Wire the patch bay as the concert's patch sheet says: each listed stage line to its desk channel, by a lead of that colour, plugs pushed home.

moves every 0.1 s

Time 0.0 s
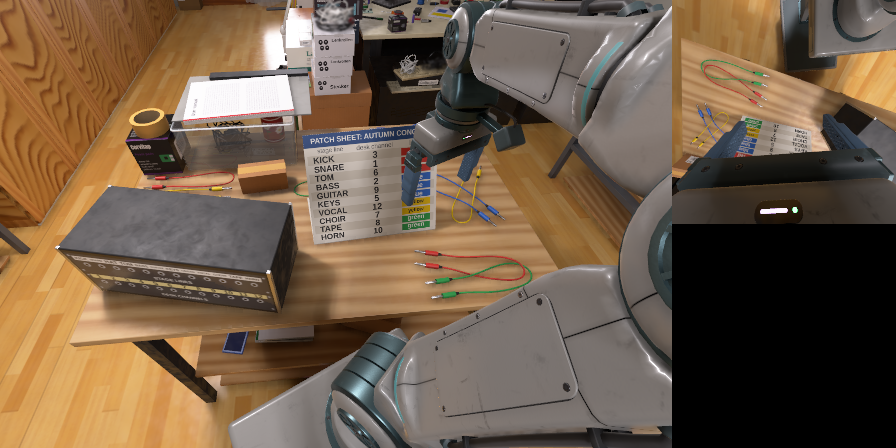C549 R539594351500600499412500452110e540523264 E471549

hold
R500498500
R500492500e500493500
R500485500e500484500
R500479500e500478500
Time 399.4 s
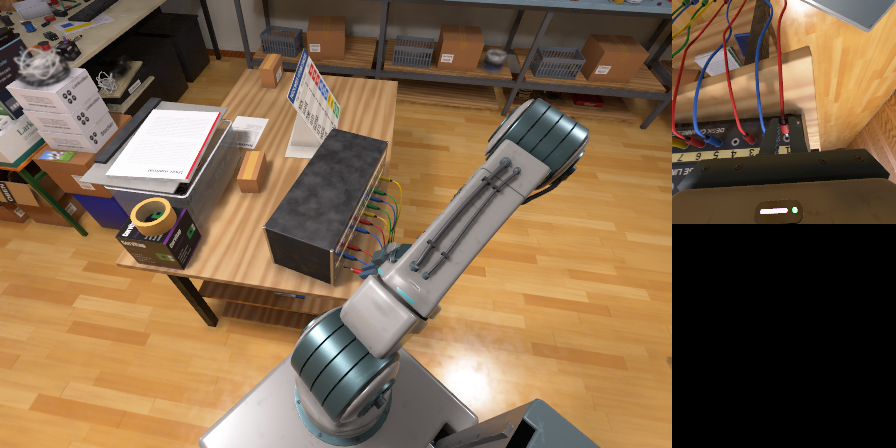C552 R516702365444579523462500408013e563569339 E456552

hold
hold
hold
hold
hold
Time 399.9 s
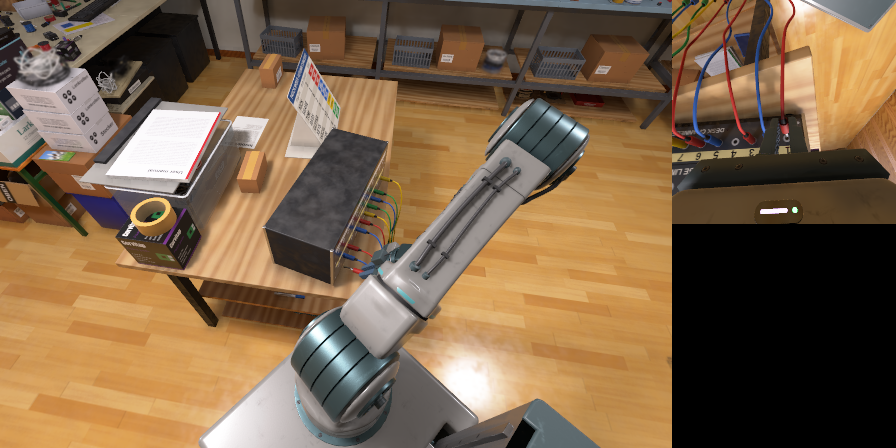C552 R516702365444579523462500408013e563569339 E456552

hold
hold
hold
hold
hold
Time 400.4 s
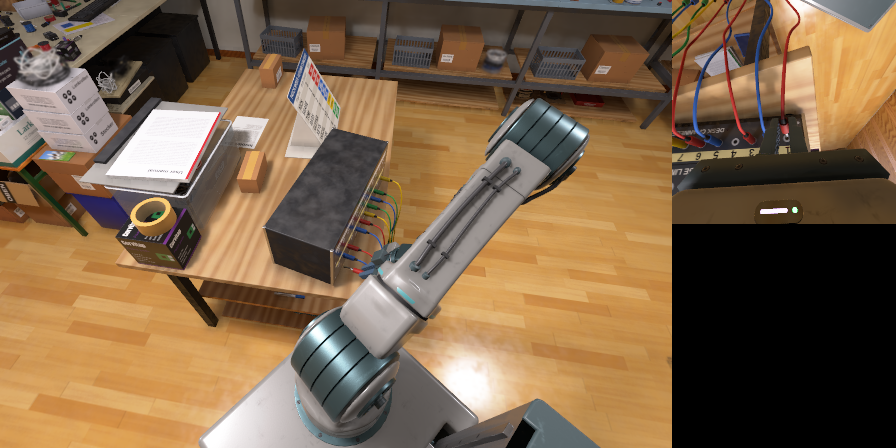C552 R516702365444579523462500408013e563569339 E456552

hold
hold
hold
hold
hold
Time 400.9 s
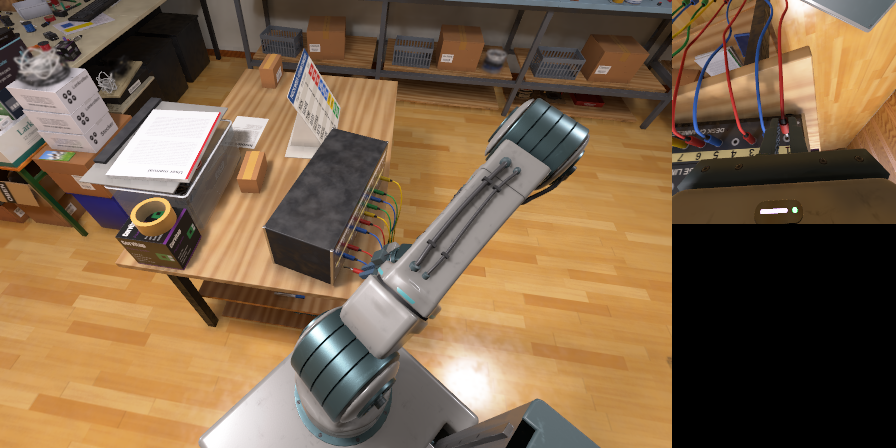C552 R516702365444579523462500408013e563569339 E456552

hold
hold
hold
hold
hold
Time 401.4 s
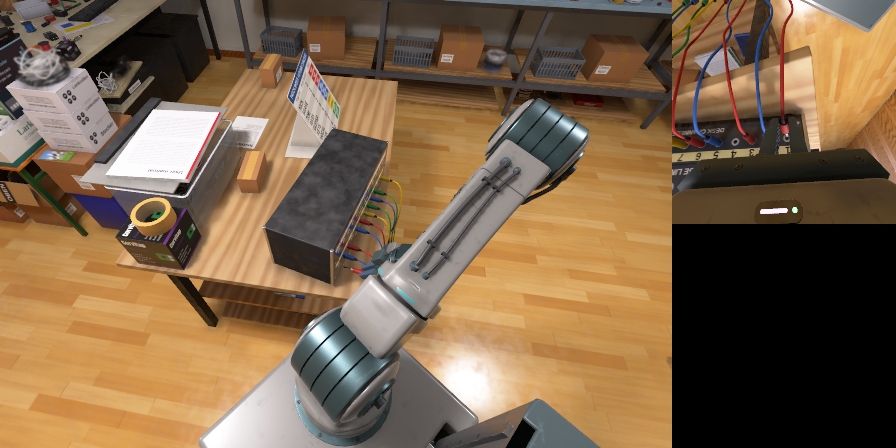C552 R516702365444579523462500408013e563569339 E456552

hold
hold
hold
hold
hold
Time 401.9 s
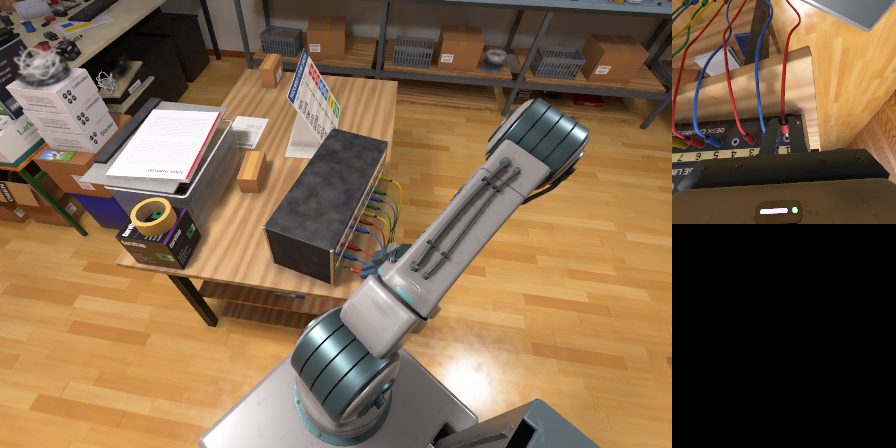C552 R516702365444579523462500408013e563569339 E456552

hold
hold
hold
hold
hold
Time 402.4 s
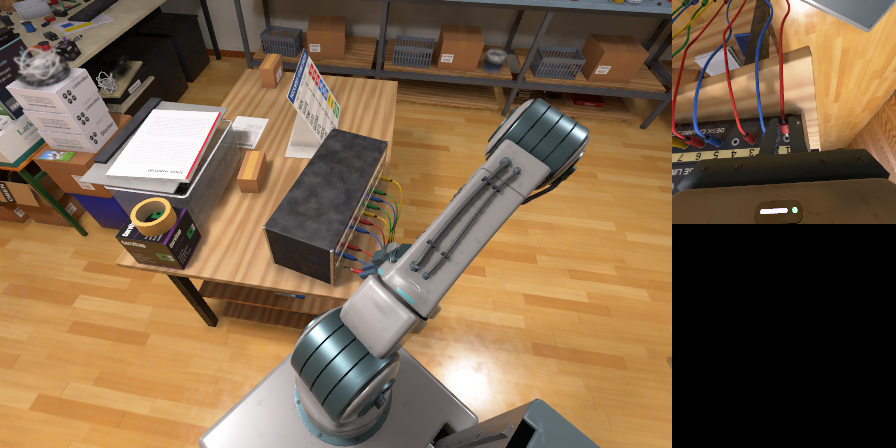C552 R516702365444579523462500408013e563569339 E456552

hold
hold
hold
hold
hold
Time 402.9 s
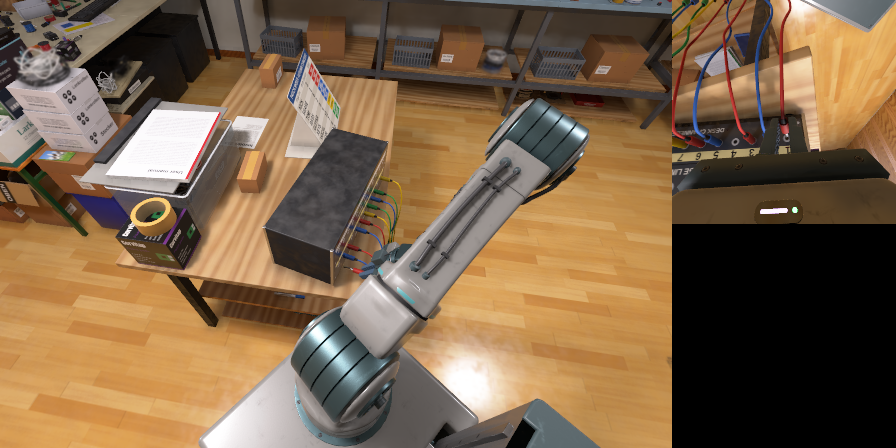C552 R516702365444579523462500408013e563569339 E456552

hold
hold
hold
hold
hold
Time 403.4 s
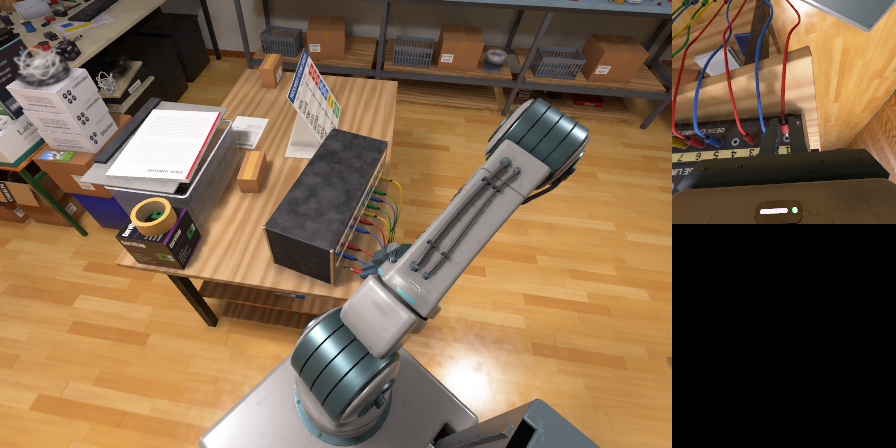C552 R516702365444579523462500408013e563569339 E456552

hold
hold
hold
hold
hold
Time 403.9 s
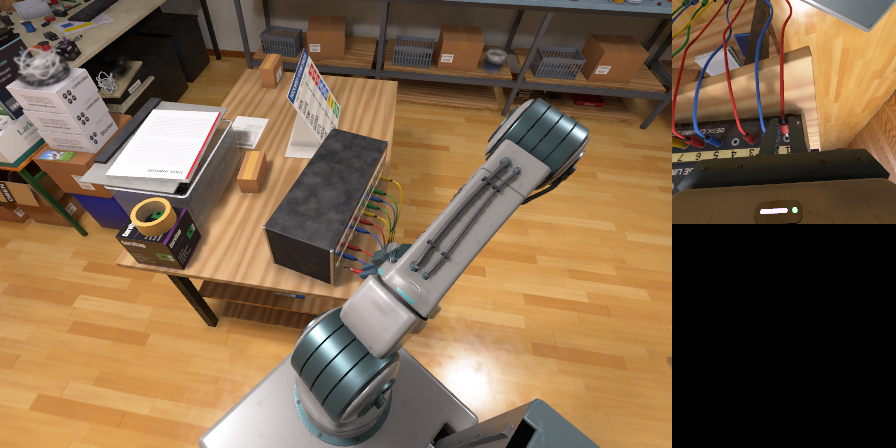C552 R516702365444579523462500408013e563569339 E456552

hold
hold
hold
hold
hold
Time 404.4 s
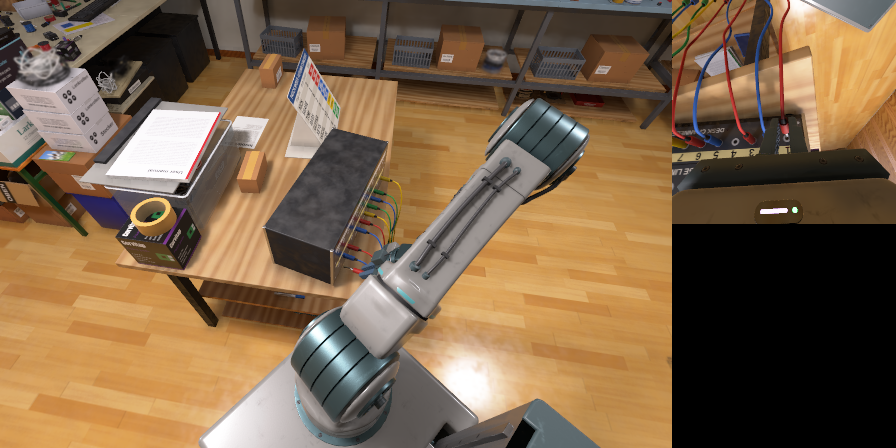C552 R516702365444579523462500408013e563569339 E456552

hold
hold
hold
hold
hold
